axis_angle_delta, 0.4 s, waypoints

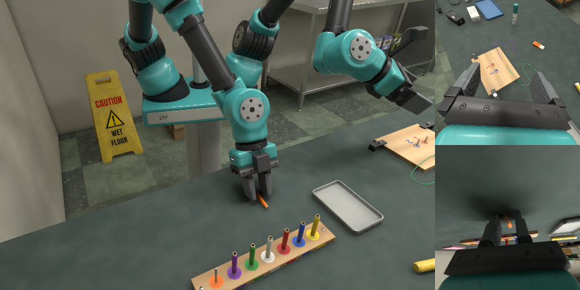R 673 47 19, 38 9 -92, -22 98 0, 28. L 599 428 189, 23 85 -48, 93 -34 -14, 94. Camera 1130 -121 485, -80 13 -58, 17 98 -1

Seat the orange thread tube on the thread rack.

right position: 0.1 0.0 -0.1; gripper: 0.0
left position: 0.0 0.0 0.0
